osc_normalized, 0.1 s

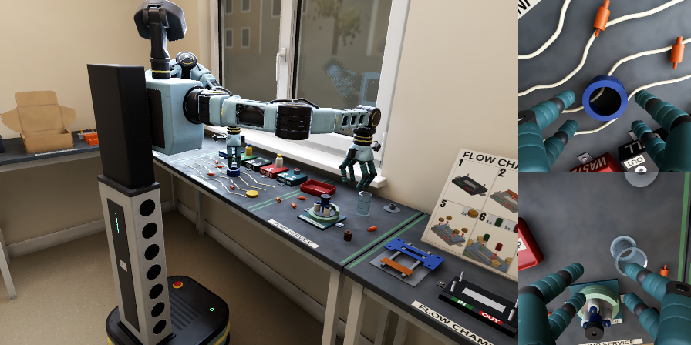R 386 -592 118, 0 1 -100, -32 -95 -1, 42, tips 19 -29 131, 19 29 131, -19 29 131, -19 -29 131. L 371 -34 61, 0 0 -100, 68 74 0, 62, tips 19 39 131, 19 -39 131, -19 -39 131, -19 39 131. Base. Camera -590 -950 505, 73 59 -35, 63 -77 3

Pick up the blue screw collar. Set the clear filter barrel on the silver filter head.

[0.001, -0.041, -0.006, 0.000, 0.000, 0.000, 0.25, 0.000, 0.000, 0.000, 0.000, 0.000, 0.000, 0.000, 0.000, 0.000, 0.000, 0.000, 0.000, 0.000, 0.000, 0.000, 0.000, 0.000, 0.000, -0.12, 0.000, 0.000, 0.000, 0.000, 0.000, 0.000, 0.000, 0.000, 0.000, 0.000, 0.000, 0.000, 0.000, 0.000, 0.000]
